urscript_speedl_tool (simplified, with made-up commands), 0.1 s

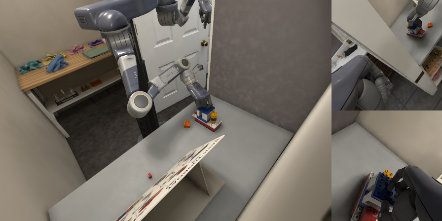R 122 559 603, 5 99 -15, 60 -15 -79, 11, tips 17 29 106, 18 65 107, 7 45 63, -10 43 56, -22 42 51. L 202 302 1047, 1 100 0, -33 0 95, 0, tips 21 -44 80, 17 -48 125, 6 -43 75, -10 -41 66, -23 -38 59. Base. Camera 651, -9 67 73, 99 13 0

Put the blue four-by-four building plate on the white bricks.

right: speedl(in_tool([0.001, -0.011, 0.039, 0.00, 0.00, 0.00]), a=5)
right: rq_move(255)
right: set_thumb([0.000, 0.000, 0.000])
right: set_index([0.000, 0.000, 0.000])
right: set_middle([0.000, 0.000, 0.000])
right: set_ring([0.000, 0.000, 0.000])
right: set_little([0.000, 0.000, 0.000])
left: speedl(in_tool([0.003, 0.007, -0.002, 0.00, 0.00, 0.00]), a=5)
left: rq_move(255)
left: set_thumb([0.000, 0.000, 0.000])
left: set_index([0.000, 0.000, 0.000])
left: set_middle([0.000, 0.000, 0.000])
left: set_ring([0.000, 0.000, 0.000])
left: set_little([0.000, 0.000, 0.000])
set_base([0.000, 0.000, 0.00])
